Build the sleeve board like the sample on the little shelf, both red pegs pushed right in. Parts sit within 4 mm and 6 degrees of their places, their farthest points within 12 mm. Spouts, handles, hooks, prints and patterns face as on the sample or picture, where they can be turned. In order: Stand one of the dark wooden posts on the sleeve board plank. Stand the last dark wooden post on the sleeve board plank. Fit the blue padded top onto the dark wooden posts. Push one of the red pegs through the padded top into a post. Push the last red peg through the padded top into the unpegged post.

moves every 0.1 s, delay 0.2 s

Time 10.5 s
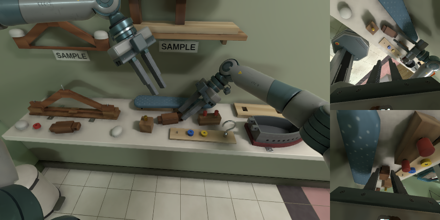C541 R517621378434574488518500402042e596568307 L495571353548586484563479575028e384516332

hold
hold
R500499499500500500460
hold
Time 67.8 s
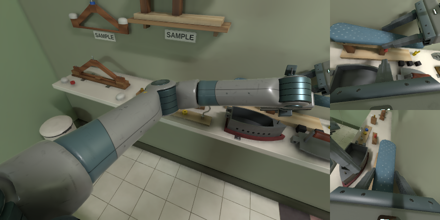C541 R619595388441568543541480589071e639550276 L610602365549569553587464466000e497573348

L458490496479488494500e470508512
L455490503479488494500e466508513
L453491509479488494500e464511512
L450491517479487494500e460512512
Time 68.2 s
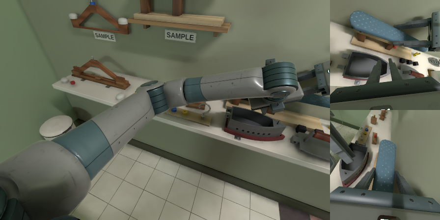C541 R619596388441568543541480589071e639551276 L598599362548576543587453486028e489576351

L449492523479487494500e456510512
L448493528479487494500e455509511
L449494532480487494500
L450495535480487495500
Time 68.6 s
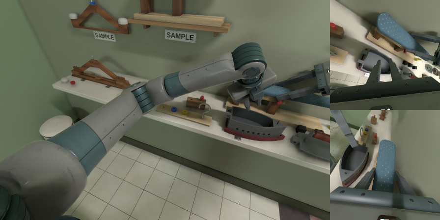C541 R619595388441568543541480589071e639551276 L582597367549581532584446510028e477580355

L453497535480486495500
L456499535480486495500
L460500533480486495500
L463502531480486495500
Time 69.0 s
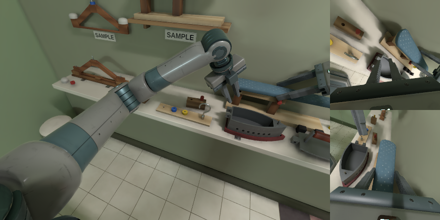C541 R620595388441568543541480589071e639551276 L567595378550584520577446534028e463583357

L467503528480486495500
L471505525480486496500
L474506523480486496500
L477507520480486496500
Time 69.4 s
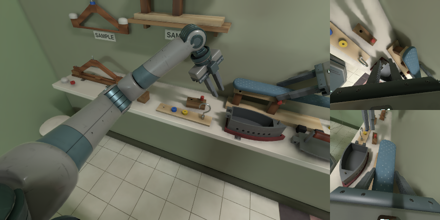C541 R620595388441568543541480589071e639551276 L555596388552585509567452557028e454585358

L480508518480486495500
L482509515480486495500
L485510514480486495500
L487510512481486496500
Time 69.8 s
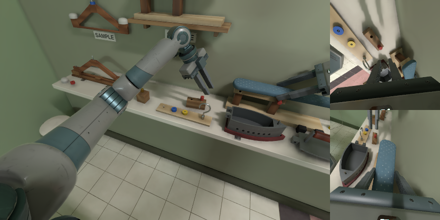C541 R620595388441568543541480589071e639551276 L548599395556583498555465576028e450587357

L489510510481486496500
L491511508481487496500
L493511507481487495500
L495510506482488496500
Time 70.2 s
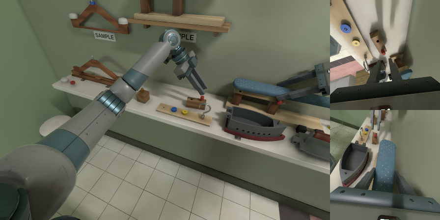C541 R620595388441568543541480589071e639551276 L544602399561578489540481590028e448590356

L497509504485489496500
L498506502490493498500
hold
hold
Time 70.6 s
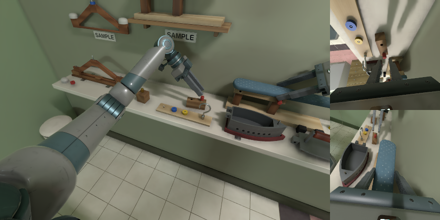C541 R620595388441568543541480589071e639551276 L542605401567573483527497596028e447594355

hold
hold
L503506499
L507512498
L509518497
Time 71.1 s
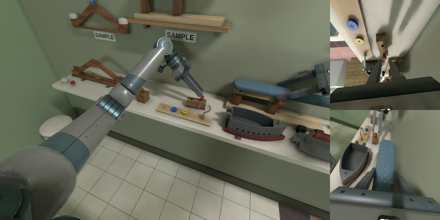C541 R620595388441568543541480589071e639551276 L542606401567572482526500597028e447595355

L508519497
L505517498
L503512499
L502507499
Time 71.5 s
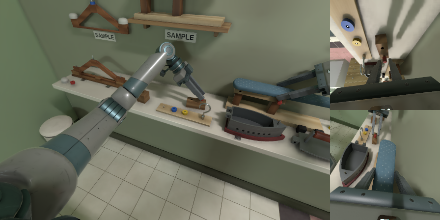C541 R620595388441568543541480589071e639551276 L545612400567572482526500597028e448597354

hold
hold
L500500499500500500472
hold
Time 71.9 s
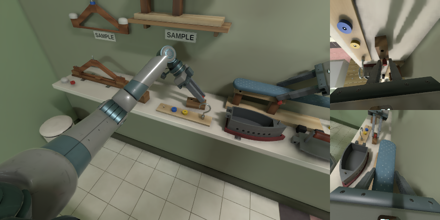C541 R620595388441568543541480589071e639551276 L545614400567572482526500597028e448599353

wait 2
L499498499
L499491499
L499482499e500488505
L500469499
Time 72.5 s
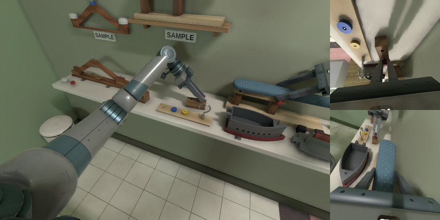C541 R620595388441568543541480589071e639551276 L545614400567572482526500597015e448599353

L500462499
L500468500
hold
hold
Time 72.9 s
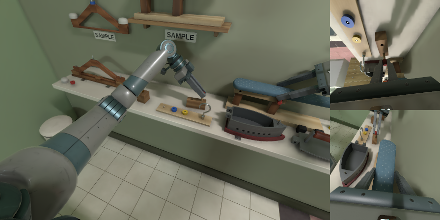C541 R620595388441568543541480589071e639550276 L545607400567572482526500597015e448594355

hold
hold
hold
R499501499500500499527 L501499498506503501500
R499499499 L503499496511507501500
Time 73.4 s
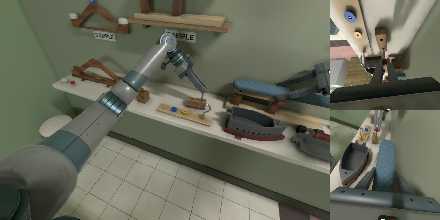C541 R620595388441568543541480589071e639550276 L545602400567572482526500597015e449592356

R499499498 L505499494517511502500
L506497492519513503500
R499497498 L507496490520513504500
R497497499 L509496489520514504500
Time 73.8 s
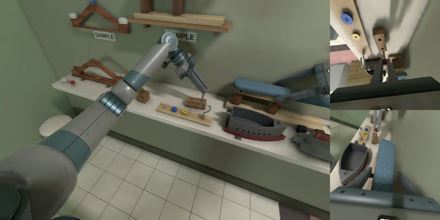C541 R619595388441568543541480589098e639550275 L546602399565574485531491595015e449591356

R489497503 L511495487521514503500
R478498509 L512495486521514503500
R463498517 L513494485521514503500
R450498523 L515494484520513504500
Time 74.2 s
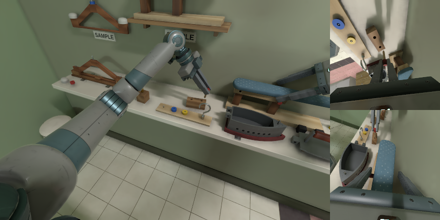C541 R619595388441569543541479589098e639550276 L549601396560579493546473585015e449590356

R441498527 L517494483520513504500
R437499528 L518495482520513505500
R442499525 L519495482520514505500
R450500522 L519496482520514505500
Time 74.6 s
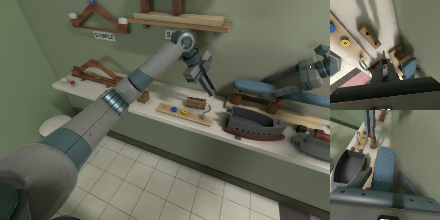C541 R605595395441569543541479589098e634549281 L554600392557582503559457569015e451589357

R464500515 L519497484520513505500
R477500510 L519498485520513506500
R488500504 L518499487521513506500
R495500501501501500460 L518500488521513506500
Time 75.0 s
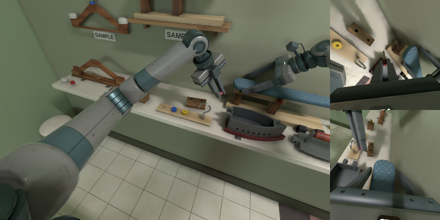C541 R589595403442569543541480589098e627549288 L560599386553584514570448548015e455587357

R498500499500500500460 L516502491521513506500
R499499499500500500460 L516502493520512507500
R499499499500500500490 L515502495520512507500
R499499499500500500490 L515502496520513507500
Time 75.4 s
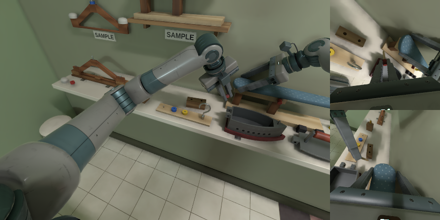C541 R586595404442569543541479589085e625549289 L566599383550583526579444524015e459585357

R499499499500500500490 L513503498521513506500e506493501
L512503499521513506500
L511503500521513506500
L512503501520513506500
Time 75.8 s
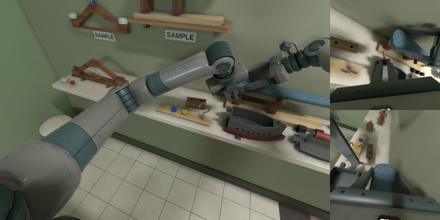C541 R586595404442569543541479589085e625549290 L572600382548579539586449497015e462582357

L511503502520512506500
L511503503520512506500
L509503503518511506500
L508502503515510505500
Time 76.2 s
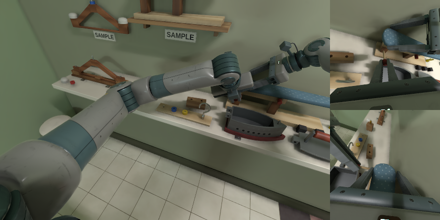C541 R586595404442569543541479589085e625549290 L575601382549573548587457477015e463581357

L505501502510506503500
hold
hold
L499499499
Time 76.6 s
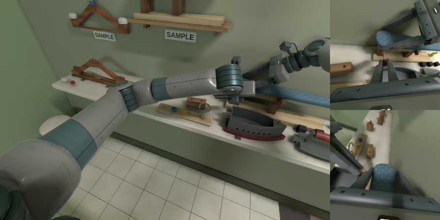C541 R586595404442569543541479589085e625549290 L578602383550567555586468460015e463581357

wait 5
L499498500
hold
hold
R499501498 L501498503500502501500
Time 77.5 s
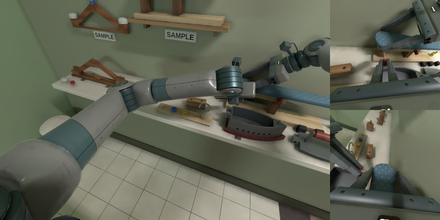C541 R586595404442569543541479589085e625549290 L578602383551566556586468459015e463581357

R500503498 L504497506500503501500
L505497509500503500500
R499504498 L505498510500502500500
R499504497499500499500 L505498510
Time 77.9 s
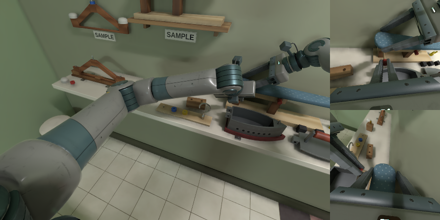C541 R586595404441569543541479589085e625549290 L579602385551567555585469458015e463580358

R498505496 L505498510
R497505495498499499500 L505497510501500499500
R496506494 L505497512
L505497512
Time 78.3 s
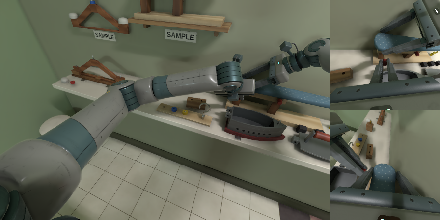C541 R586595405442569543541479589085e625549290 L580602387552567553585469457015e464580358

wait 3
L502497507502499499500
L500498504501500500500e499496501
R496505494 L499498502
R497504496499499500500 L499498500500500500510
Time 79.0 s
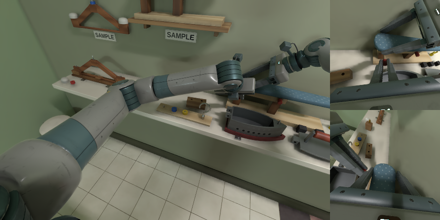C541 R587595405443569544542478588085e626549290 L581602388552568552585469456015e465579358

hold
L499500495
L495500487
L490500479
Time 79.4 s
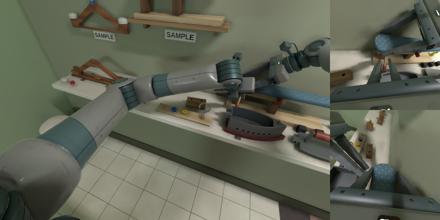C541 R586595405442569543541479589085e625549289 L580602388551568552585469456025e464578358

L489500478
L491500482
L495500489
hold
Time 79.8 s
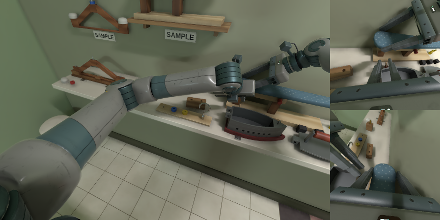C541 R586595405442569543541479589085e625549289 L578602383552568552585469456025e463579358

hold
L499499499500500500475
hold
hold
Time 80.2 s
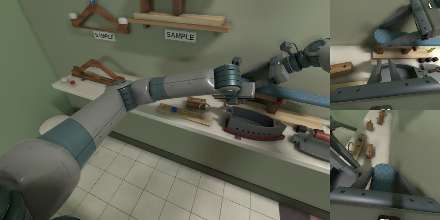C541 R586595405442569543541479589085e625549289 L577602381552568552585469456025e462580358

hold
hold
R498504497 L501499503
R497505496498499500500 L502499507501500500500
R495506493497499500500 L503499510
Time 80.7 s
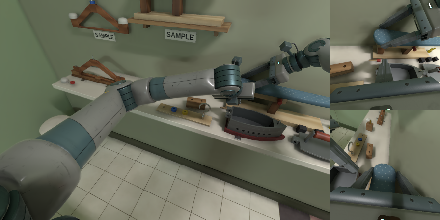C541 R586595405442569543541479589085e625549289 L577602381552568552585469456000e462580358

R493508491496498500500 L503498511502499499500
R491509489495497500500 L503498512
R490511487494497501500 L504498513502498499500
L505499516
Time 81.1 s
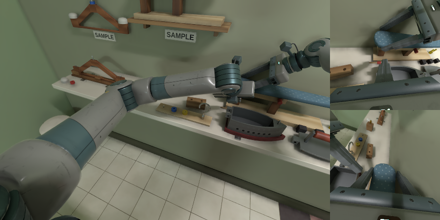C541 R585595404441569543540479589085e626549289 L578602384551567553585470456000e462580358

L507500517
L508500518
R497511495494500500500 L508499517e506495500
R495512493 L508498520
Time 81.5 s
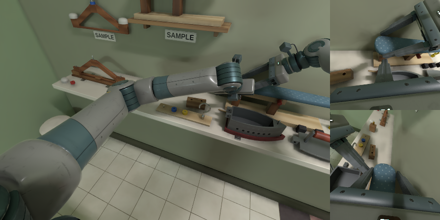C541 R584595403440569541538479590085e626549289 L580602389551566555585470457000e464580358

R493513491493499500500 L509497523502499499500
R492513489 L508497521
L507496519
hold
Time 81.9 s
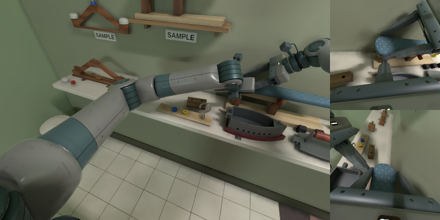C541 R586595404441569542540480590085e626549290 L582603391551568553585470457000e466579358

hold
R491511488495498501500 L505495511502498498500
R492508490497499500500 L503496505501499499500
R495506494499500500500e501499499 L502496499500500499500
R498504497500501500512 L500496492500501499500
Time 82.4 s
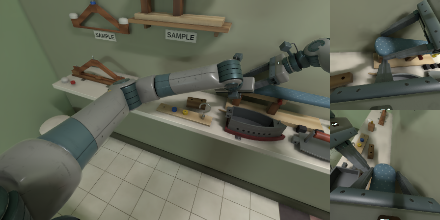C541 R585595403441569542540480589085e626549290 L582603391551568553585470457000e466579358

R499501498500502500500 L495496482500501499500
R499498499 L490494471500501499540
R497496499500501500500 L484484466501500499540
R498493500 L480478463501500499540e490494503
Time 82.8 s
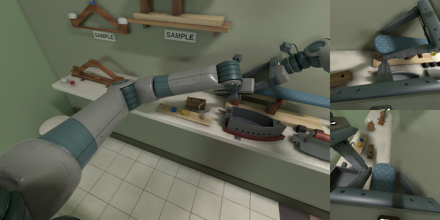C541 R585596403441569543541479589097e626548288 L580604388551569552585470456000e464579357

R499488499 L477474467500500500526e490488504
R501481498 L478473470500500500500e491486504
R506472493 L482476474e494489503
R512464488 L486481479e497491502
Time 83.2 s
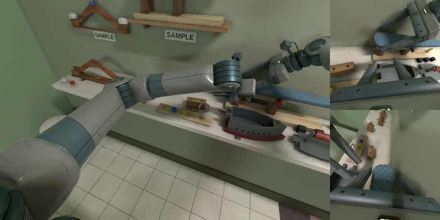C541 R585593403442569543541479589097e626547288 L575597378552568552585470456060e461578358

R516461484 L491488487
R517462483 L495494493
R515467485
R511474487
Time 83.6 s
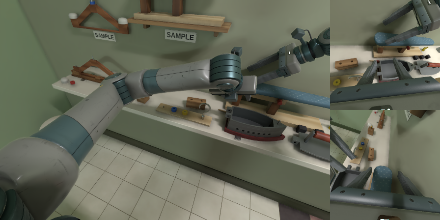C541 R589583400442569543541479589097e628542286 L571591371552568552584470456060e460574359

R506483492
hold
hold
hold
